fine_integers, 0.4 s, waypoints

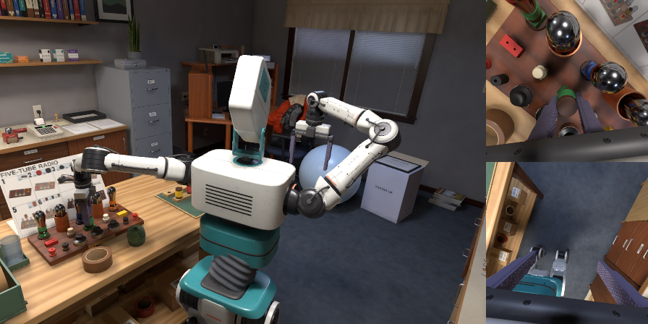R 341 -151 406, 0 0 -100, 0 -100 0, 128. L -38 705 76, 0 0 -100, 79 61 0, 36. Base. Camera -876 -411 884, 85 38 -37, 43 -90 5
34052,-15144,40579,-31399,-3,-4,12800,-3833,70477,7553,-13919,-28151,-61,3625,0,0,0

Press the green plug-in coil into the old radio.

34040,-15020,40599,-31414,-3,-4,12800,-3834,70483,7953,-13959,-28146,-36,5325,0,-1,2
